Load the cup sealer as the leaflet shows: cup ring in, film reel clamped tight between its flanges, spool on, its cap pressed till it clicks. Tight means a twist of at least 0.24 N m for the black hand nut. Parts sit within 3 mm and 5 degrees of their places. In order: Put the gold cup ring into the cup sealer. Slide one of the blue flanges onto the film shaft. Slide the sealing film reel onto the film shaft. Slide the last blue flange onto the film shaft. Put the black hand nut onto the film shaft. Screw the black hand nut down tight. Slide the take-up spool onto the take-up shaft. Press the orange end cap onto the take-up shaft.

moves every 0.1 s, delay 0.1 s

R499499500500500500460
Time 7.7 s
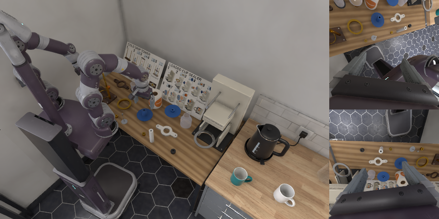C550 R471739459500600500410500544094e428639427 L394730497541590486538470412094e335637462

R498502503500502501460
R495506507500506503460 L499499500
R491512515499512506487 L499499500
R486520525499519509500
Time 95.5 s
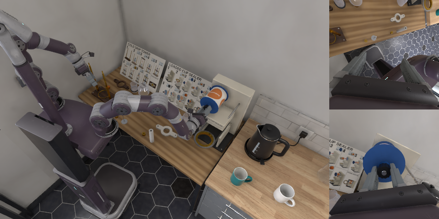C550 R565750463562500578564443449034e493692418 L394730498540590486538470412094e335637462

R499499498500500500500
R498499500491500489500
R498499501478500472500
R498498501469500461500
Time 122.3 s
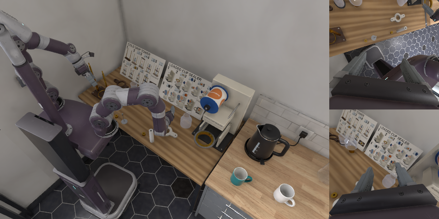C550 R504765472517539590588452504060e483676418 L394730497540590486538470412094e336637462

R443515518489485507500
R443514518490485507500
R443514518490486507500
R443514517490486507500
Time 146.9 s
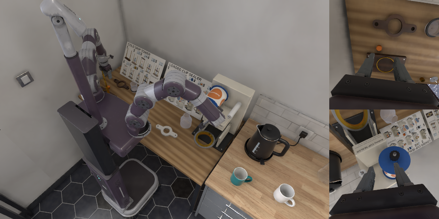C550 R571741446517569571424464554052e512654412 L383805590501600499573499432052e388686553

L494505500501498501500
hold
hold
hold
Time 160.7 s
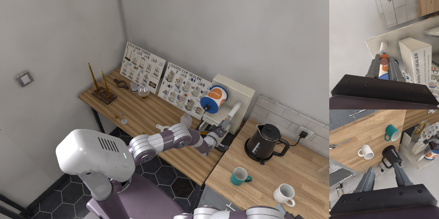C550 R624741314518569571425463555052e563654281 L589755441563501578461587531025e515699379

L502499504
L501499504
L501499504
L502499504
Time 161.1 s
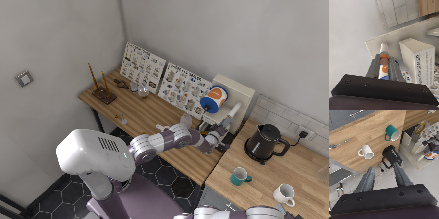C550 R624741315518569571425463555052e563654281 L591755443563501578461587531025e516700380

L502499504
L502499504
L502499504
L501499504499500499500
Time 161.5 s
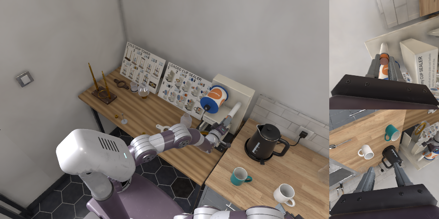C550 R624741314518569571425463555052e563654281 L592755445563501578461587531025e516701380

L503499506
L504499508
L505499509
L507499511
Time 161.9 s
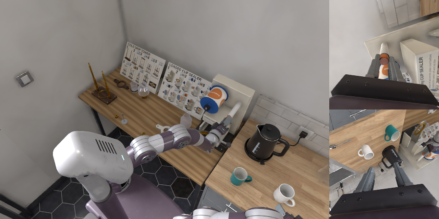C550 R623741314518568571425463555052e563654281 L593755445563501578462587530025e516703381

L501500502500500500500
L500500502
hold
hold
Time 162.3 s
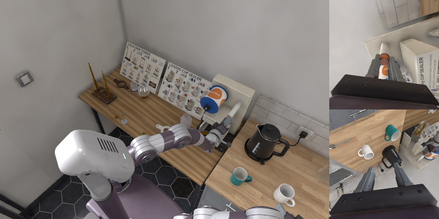C550 R624741315518569571425463555052e564654281 L593755446563501578462587530025e516702381

hold
hold
L499499501
L499499500
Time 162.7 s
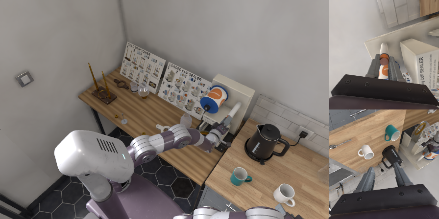C550 R624741314518568571425463555052e563654281 L593755446563501578461587530025e516702381

hold
hold
L497499498
hold
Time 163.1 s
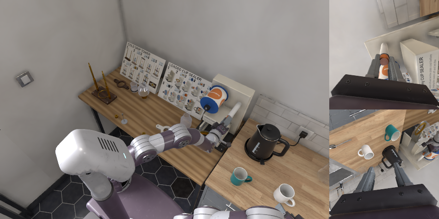C550 R624741315518569571425463555052e563654281 L593755446563501578461587530025e516702381

L496499497
hold
hold
L496499496500500500525
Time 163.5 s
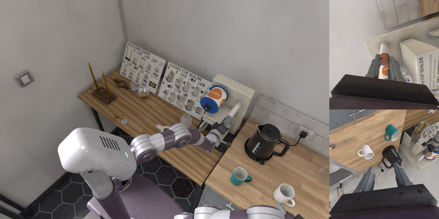C550 R624741315518569571425463555052e563654281 L593755446563501578461587530025e516701381

L495499496
L496498497
L497499498
L494500495
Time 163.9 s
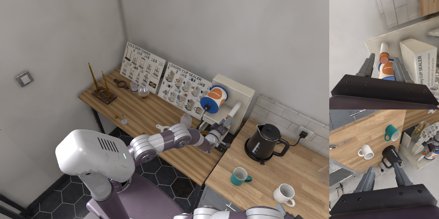C550 R624741314518568571425463555052e563654281 L592755444563501578461587530050e515701380

L489499489
L481498478
L473498468
L470498464
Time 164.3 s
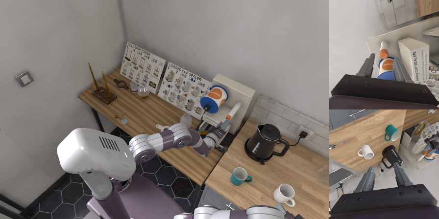C550 R624741315518569571425463555052e563654281 L586755437563502577461587530050e515697378

L471498466
L478499475
L486500484
L493500493
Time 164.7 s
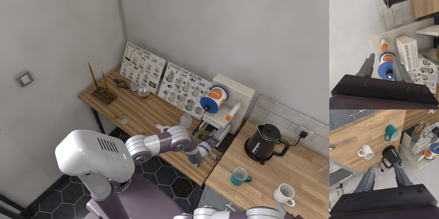C550 R624741314518568571425463555052e563654281 L576755424563502577461587530050e513691371

hold
hold
hold
hold
hold
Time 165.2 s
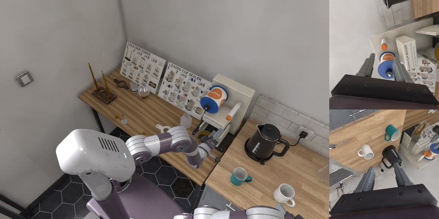C550 R624741315518569571425463555052e563654281 L575755423563501578461587530050e514690370

L498498499
hold
hold
L498499500
hold
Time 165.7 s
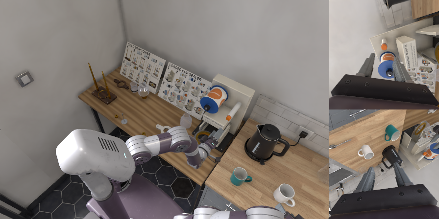C550 R624741315518569571425463555052e563654281 L575755423563501578461587530050e513690369

hold
hold
hold
hold
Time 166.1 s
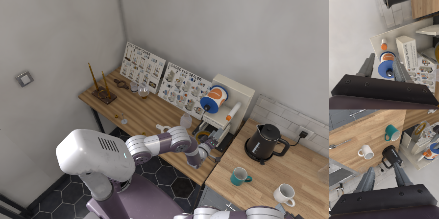C550 R624741315518569571425463555052e563654281 L575755423563501578461587530050e513690369

hold
hold
hold
hold
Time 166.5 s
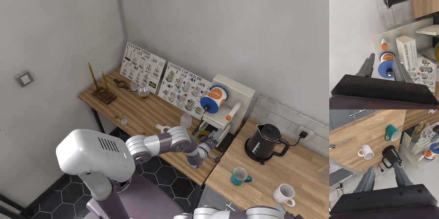C550 R624741315518569571425463555052e563654281 L575755423563501578461587530050e513690369

done
